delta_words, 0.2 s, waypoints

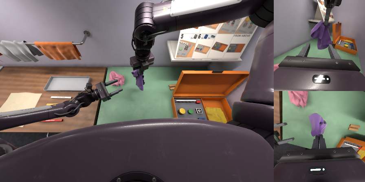R 24 424 347, -2 100 5, 92 0 39, 3. L -116 488 299, 86 6 50, 50 0 -86, 64. Base. Head -6 62. Camera 711, 0 88 47, 100 0 0

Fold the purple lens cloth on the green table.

R up 1 open 2 L right 0 tipaway 0 B500500500
